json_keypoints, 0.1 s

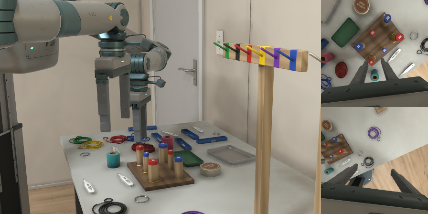R 468 -232 1061, 0 0 -100, 0 -100 0, 128. L 412 127 907, 0 -1 -100, 0 -100 1, 49. Base. Camera 851 -1173 1317, -26 94 -22, 96 26 -2
{"right": {"points": [468.1, -232.3, 1181.0, 467.9, -158.3, 1061.0, 467.8, -306.3, 1061.0]}, "left": {"points": [411.5, 127.4, 1027.0, 411.9, 92.1, 907.2, 412.0, 161.2, 906.8]}, "base": [0.0, 0.0, 0.000]}

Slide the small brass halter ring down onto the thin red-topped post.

{"right": {"points": [468.1, -232.8, 1180.8, 468.0, -158.8, 1060.8, 467.9, -306.8, 1060.8]}, "left": {"points": [437.4, 89.8, 1027.2, 437.3, 55.0, 907.3, 437.3, 124.1, 907.1]}}
